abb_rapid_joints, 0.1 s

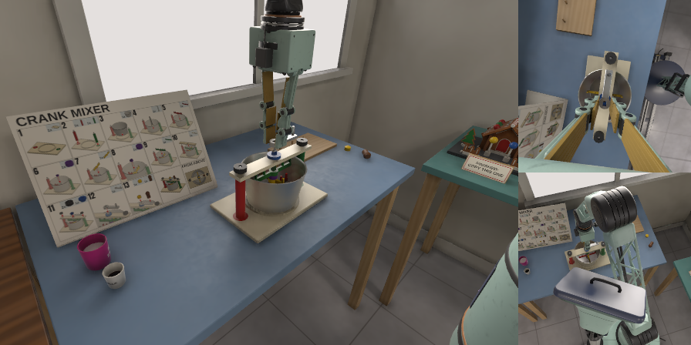R joints -28 28 123 0 29 98, 570 291 207, 0 0 -100, -94 -34 0, 26. Torso joints 150. Base. Camera -10 607 488, 78 -37 -51, -41 -91 3
MoveAbsJ [-28.3,27.7,122.8,-0.1,29.3,98.4], vmax, fine, tool0;
g_MoveTo 26.4;
Set_torso [150.5];
Set_base [0.0,0.0,0.0];

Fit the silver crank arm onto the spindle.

MoveAbsJ [-28.3,28.1,123.0,-0.2,28.7,98.4], vmax, fine, tool0;
g_MoveTo 15.9;
